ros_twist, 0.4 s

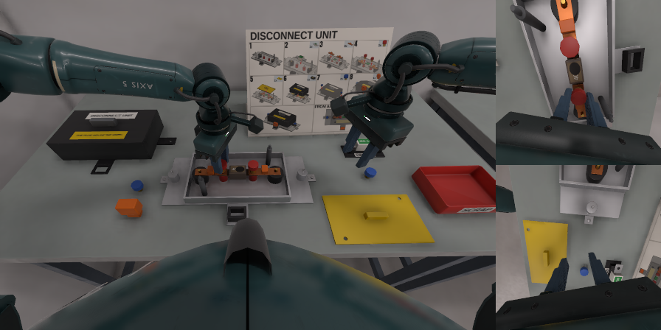R 425 -243 115, 0 0 -100, 95 33 0, 38. L 444 66 62, 0 0 -100, -93 36 0, 26. Base. Head 0 50. Camera 106 0 459, 64 0 -77, 0 -100 0

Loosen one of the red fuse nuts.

right_twist: {linear: {x: 0.000, y: 0.000, z: 0.000}, angular: {x: 0.00, y: 0.00, z: 0.00}}
right_gripper: {position: 0.038}
left_twist: {linear: {x: 0.001, y: 0.000, z: 0.000}, angular: {x: 0.00, y: -0.02, z: 0.10}}
left_gripper: {position: 0.016}
cmd_vel: {linear: {x: 0.000, y: 0.000}, angular: {z: 0.000}}
head: {pan: 0.00, tilt: 0.00}
